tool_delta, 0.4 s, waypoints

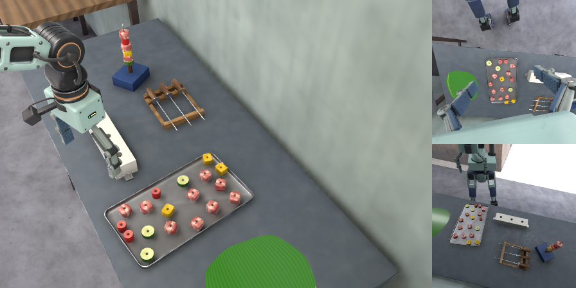R -262 712 624, 0 100 0, -78 0 62, 138. Base. Camera 1042, 0 73 68, 100 -1 0

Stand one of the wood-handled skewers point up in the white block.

R500501500500500500500 B519533476
